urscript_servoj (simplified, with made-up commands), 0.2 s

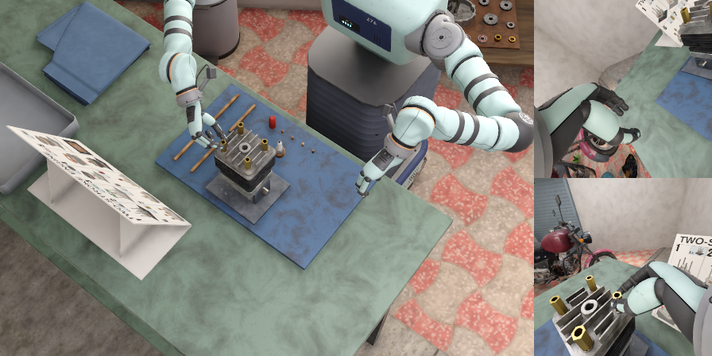R joints 101 57 -77 77 -60 44 -166, 640 -47 241, -23 73 -64, 95 31 0, 1, tips 13 29 104, 13 49 106, 5 36 59. L joints 78 82 -30 105 116 -105 64, 538 306 286, 0 1 -100, -99 17 0, 34, tips 13 -16 104, 17 -63 105, 4 -63 105. Torso joints 181. Base. Camera 1277 623 1719, -37 -31 -87, -62 79 -2
right: servoj([1.7638, 0.9993, -1.3518, 1.3422, -1.0508, 0.7680, -2.8927])
right: rq_move(252)
right: set_thumb([0.013, 0.029, 0.104])
right: set_index([0.013, 0.049, 0.106])
right: set_middle([0.005, 0.036, 0.059])
left: servoj([1.3527, 1.4355, -0.5170, 1.8289, 2.0326, -1.8395, 1.1255])
left: rq_move(147)
left: set_thumb([0.013, -0.016, 0.104])
left: set_index([0.017, -0.063, 0.105])
left: set_middle([0.004, -0.063, 0.105])
set_torso([0.181])
set_base([0.000, 0.000, 0.0000])

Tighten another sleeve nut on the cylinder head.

right: servoj([1.7647, 1.0019, -1.3549, 1.3467, -1.0533, 0.7630, -2.8840])
right: rq_move(255)
right: set_thumb([0.017, 0.059, 0.090])
right: set_index([0.020, 0.017, 0.088])
right: set_middle([0.005, 0.036, 0.056])
left: set_middle([0.004, -0.062, 0.105])
set_base([0.000, 0.000, -0.0006])
